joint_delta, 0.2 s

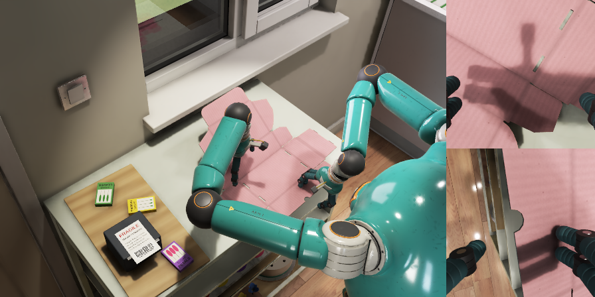R joints 105 39 -93 139 53 -88 128, 336 -34 5, 36 6 -93, 93 -3 36, 70, tips 0 -44 145, 12 43 147, -12 43 146. L joints 95 52 -60 96 88 -90 2, 526 101 83, 0 -13 -99, -49 87 -12, 120, tips 0 69 146, 12 -68 147, -12 -68 146. Torso joints 410. Base. Camera -142 800 1242, 49 -45 -75, -66 -75 2

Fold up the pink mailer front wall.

R500500500500500500500501t500500500i500500500m500500500 L499496487524490487448501t500501500i500500500m500500500 B500500500
